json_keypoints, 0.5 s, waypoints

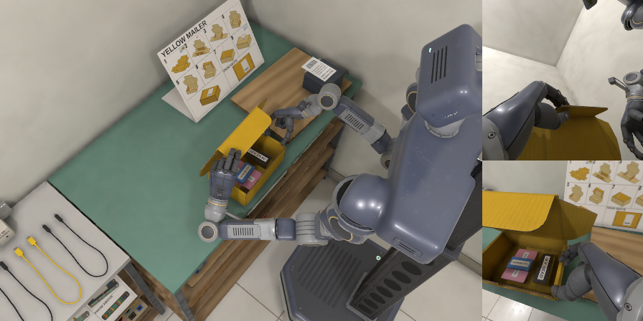R 453 -70 872, -3 58 -81, 99 -10 -11, 51, tips 13 13 124, 24 77 124, 7 79 125, -10 40 66, -22 39 59. L 474 133 988, 38 -92 4, 9 -1 -100, 4, tips 17 -41 123, 25 -59 126, 6 -61 127, -10 -43 55, -22 -42 51. Base. Camera 58 666 2039, 31 -43 -85, -81 -59 0
{"right": {"points": [456.5, -139.7, 969.7, 417.9, -66.4, 876.0, 487.7, -73.3, 868.4], "thumb": [13.5, 12.7, 124.4], "index": [24.2, 77.3, 124.5], "middle": [6.5, 79.2, 125.3], "ring": [-9.9, 40.1, 65.7], "little": [-21.8, 38.9, 59.2]}, "left": {"points": [428.2, 243.7, 982.6, 474.8, 132.7, 975.9, 472.7, 132.9, 999.3], "thumb": [16.9, -41.1, 123.4], "index": [24.6, -58.8, 126.0], "middle": [6.1, -60.5, 126.5], "ring": [-10.0, -43.2, 55.4], "little": [-21.9, -41.9, 50.6]}, "base": [0.0, 0.0, 0.000]}

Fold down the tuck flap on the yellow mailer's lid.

{"right": {"points": [457.2, -138.5, 961.6, 417.7, -66.3, 867.6, 486.3, -72.6, 859.5], "thumb": [8.4, 16.1, 124.3], "index": [22.9, 81.6, 125.9], "middle": [6.5, 79.7, 125.3], "ring": [-9.9, 40.1, 65.8], "little": [-21.6, 39.0, 59.2]}, "left": {"points": [436.6, 242.2, 959.5, 480.1, 131.2, 921.4, 483.4, 130.9, 992.5], "thumb": [15.6, -17.8, 124.5], "index": [23.1, -85.4, 123.2], "middle": [6.4, -83.5, 123.1], "ring": [-9.9, -39.1, 62.9], "little": [-21.2, -39.1, 56.7]}, "base": [-0.2, 0.2, 0.000]}
